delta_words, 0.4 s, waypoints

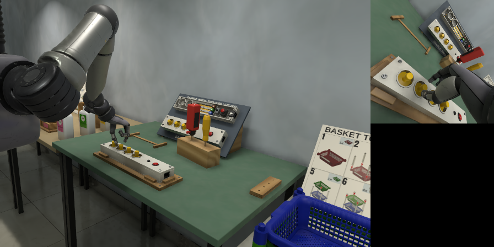R -234 349 1003, 4 100 1, 79 -4 61, 13, tips 12 22 104, 13 58 105, 5 36 62, -8 34 55. Base. Camera 433, 1 26 97, 100 -5 0

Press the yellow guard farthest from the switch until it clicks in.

R up 21 open 1t500500500i500500500m500500500r500500500
